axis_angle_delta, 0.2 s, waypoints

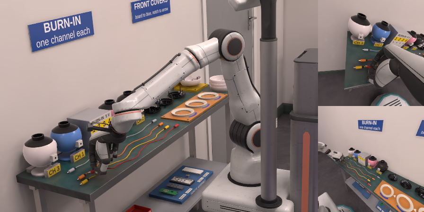R 472 397 821, 12 20 -97, 84 -55 0, 0, tips 25 59 153, 25 85 155, 9 61 97, -14 57 87, -30 57 78. Base. Camera -493 1557 1537, 49 -82 -31, -87 -49 -7

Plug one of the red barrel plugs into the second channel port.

position: 2.5 -6.8 3.8; rotation: 0.45 -0.39 -0.80 19.7; thumb: 0.1 0.9 -0.5; index: 0.2 -0.9 -0.4; middle: 0.0 0.0 -0.6; ring: 0.0 0.1 -0.6; little: 0.0 0.1 -0.4
base: 0.1 0.0 -0.1
